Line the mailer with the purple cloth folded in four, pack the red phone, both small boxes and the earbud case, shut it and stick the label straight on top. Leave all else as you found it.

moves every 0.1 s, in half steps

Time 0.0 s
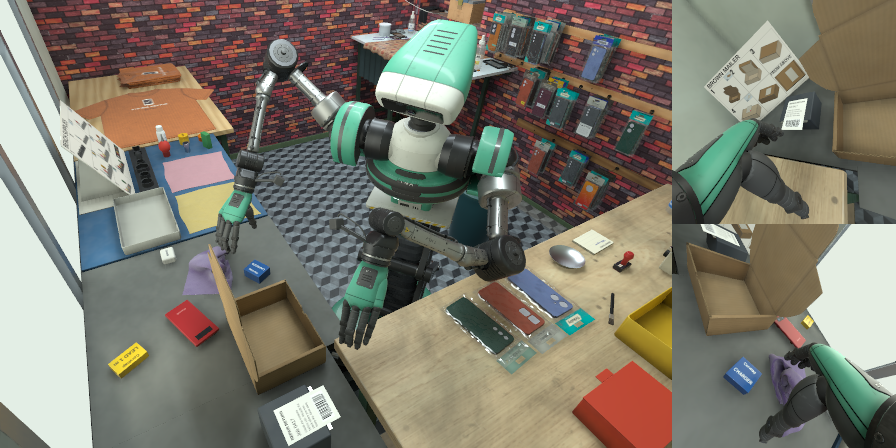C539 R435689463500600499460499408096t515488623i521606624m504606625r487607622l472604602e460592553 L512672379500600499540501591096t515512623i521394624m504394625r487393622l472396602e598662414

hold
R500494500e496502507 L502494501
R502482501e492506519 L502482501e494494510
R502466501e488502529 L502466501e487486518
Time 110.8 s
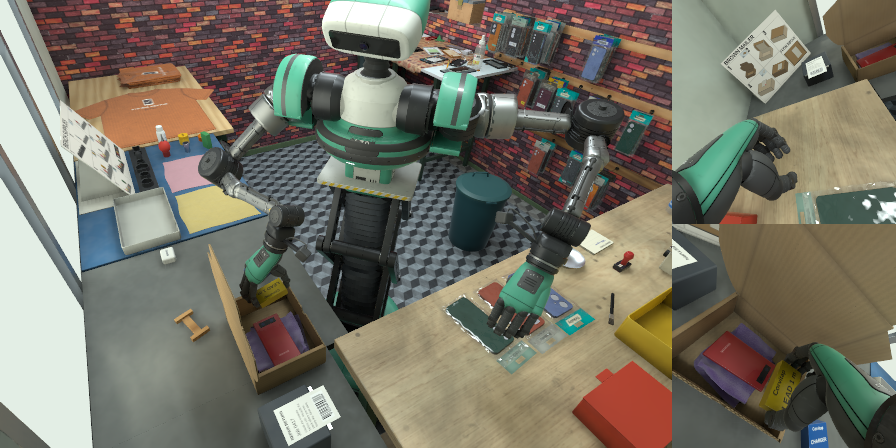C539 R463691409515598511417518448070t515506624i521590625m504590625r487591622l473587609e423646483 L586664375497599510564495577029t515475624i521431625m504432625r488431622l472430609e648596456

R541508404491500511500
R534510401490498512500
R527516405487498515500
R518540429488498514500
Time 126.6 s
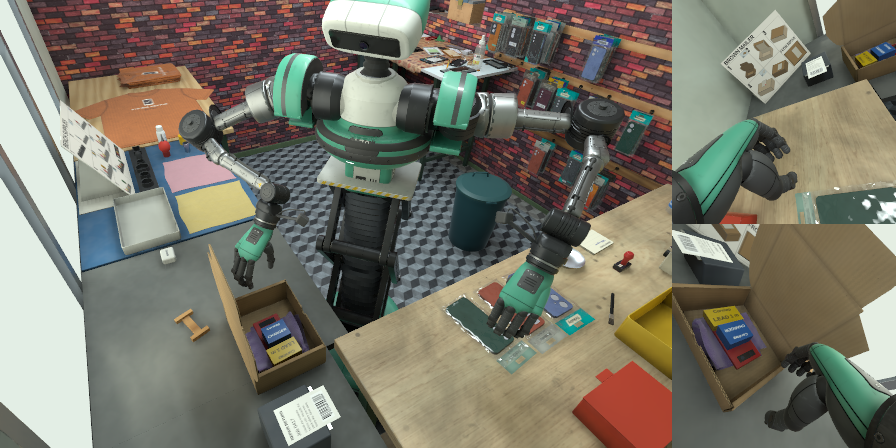C539 R452691428500600500444500417069t515505624i521589625m504589626r488589621l473588609e405628508 L586664375497599510564495577029t515475624i521431625m504432625r488431622l472430609e648596456

R500500500500500500500
hold
hold
hold
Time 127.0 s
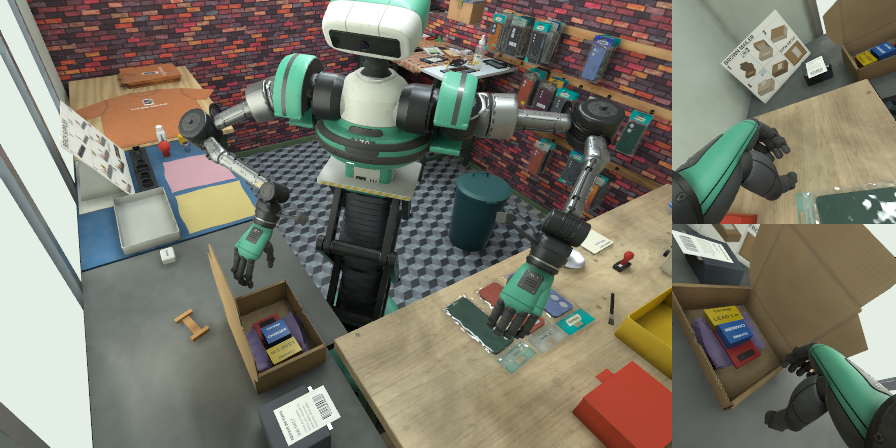C539 R452691428500600500444500417069t515505624i521589625m504589626r488589621l473588609e405627509 L586665374497599510564494577029t515475624i521431625m504432625r488431622l472430609e648596456

hold
R497500500
R497500500
hold
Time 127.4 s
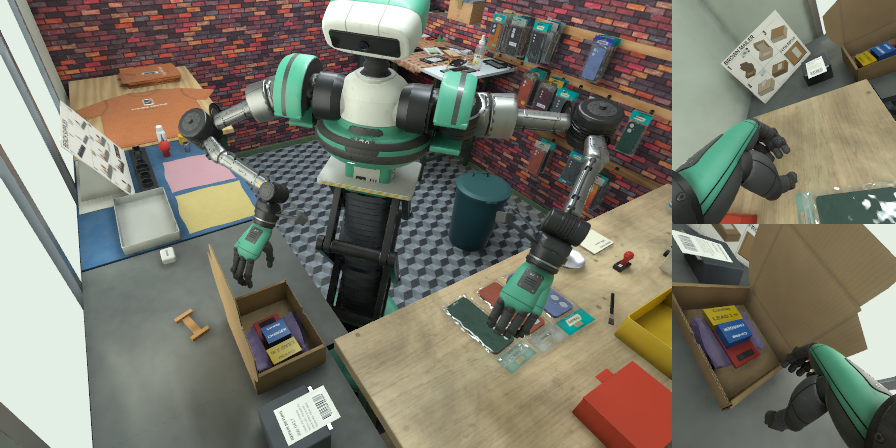C539 R452691428500600500444500417069t515505624i521589625m504589626r488589621l473588609e405627509 L586665375497599510564495577029t515475624i521431625m504432625r488431622l472430609e648596456

hold
B500500499
B500500492
B500501479
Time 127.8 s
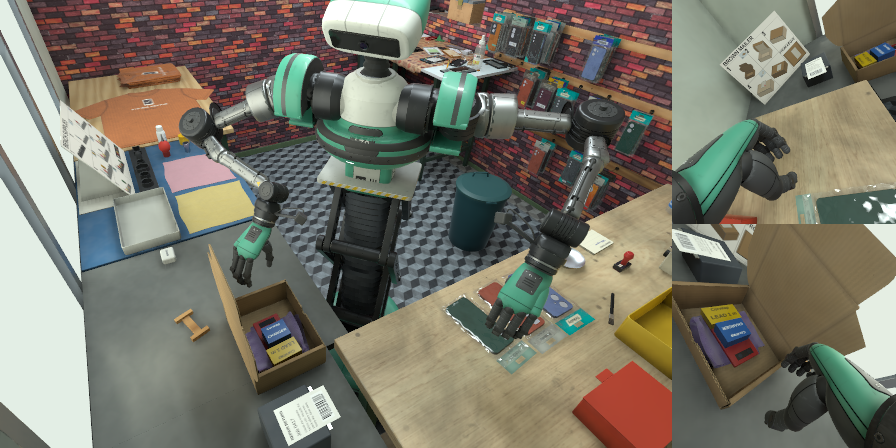C539 R451691430500600500443500418069t515505624i521589625m504589626r488589621l473588609e405627510 L584665374497599510565495576029t515475624i521431625m504432625r488431622l472430609e648596455

B500502463
B501503450
B501504439
B501504431
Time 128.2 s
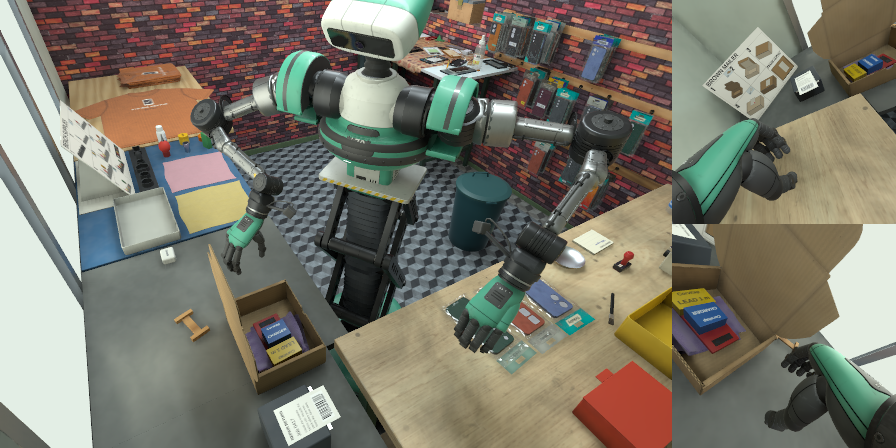C539 R442691441500600500431500428069t515505624i521589625m504589626r488589621l473588609e409627526 L565665366498599510576495565029t515475624i521431625m504432625r488431622l472430609e642596438

B501504426
B501504426
B501504429
B501504434
